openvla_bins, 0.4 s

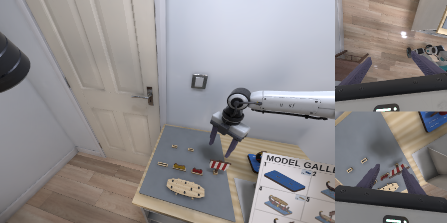R 240 170 519, 1 82 57, 58 46 -67, 72. L -527 120 221, 0 82 57, 99 -6 9, 128. Base. Camera 592, 0 -82 -57

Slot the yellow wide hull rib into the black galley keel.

60 140 129 128 82 95 143 128 128 128 128 128 128 255 128 128 128
